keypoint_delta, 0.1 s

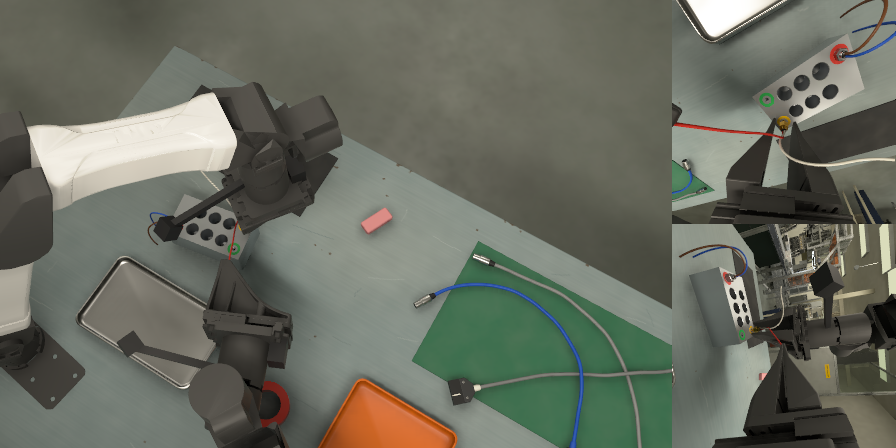R -139 838 255, 12 11 99, 1 -99 11, 0. L -128 897 338, 1 100 1, -40 0 92, 22. Camera 962, 0 94 35, 100 0 0

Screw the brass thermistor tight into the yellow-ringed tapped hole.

R500500500500500500500500500 L501500499494500496505500502
